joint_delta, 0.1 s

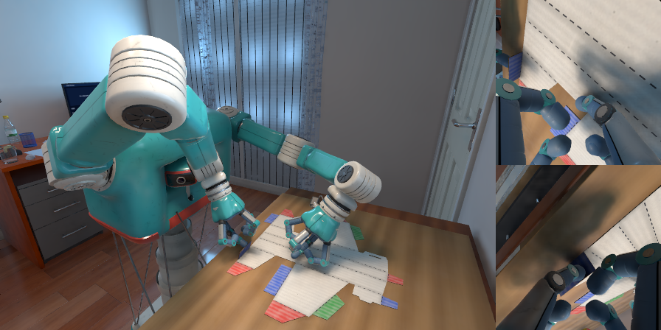R joints 123 34 -107 139 67 -68 136, 343 -86 833, 47 0 -88, 88 -2 47, 6, tips 0 0 123, 19 0 91, 0 19 91, -19 0 91. L joints 84 8 -52 46 101 -99 -52, 460 -60 826, -49 -31 -81, 17 88 -44, 11, tips 0 5 125, 19 0 91, 0 -19 91, -19 0 91. Torso joints 313. Base. Camera 615 -522 1220, -48 81 -34, 87 50 -3

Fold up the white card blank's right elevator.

R498489504506500492517501t500500500i500500500m500500500r500500500 L500503500503499496504514t500514505i500500500m500500500r500500500 B500500500
